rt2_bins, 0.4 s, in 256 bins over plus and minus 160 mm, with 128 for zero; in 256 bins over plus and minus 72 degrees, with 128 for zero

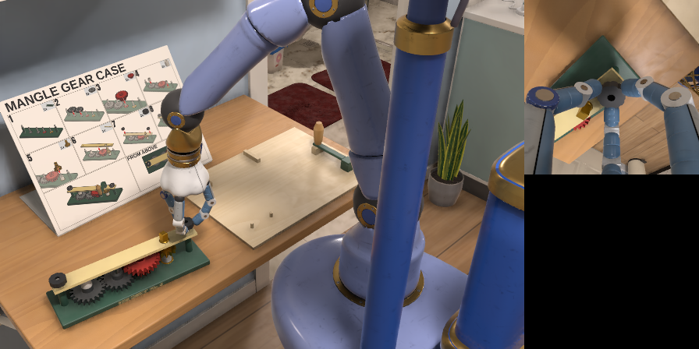R 398 176 90, 6 3 -100, -98 -17 -7, 24, tips 0 -20 146, 18 10 145, -17 10 146. Base. Camera -393 658 843, 62 -53 -58, -66 -75 -1

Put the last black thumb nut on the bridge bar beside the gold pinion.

0 128 128 123 128 128 128 238 128 128 128 128 128 128 128 128 128 128 128 128
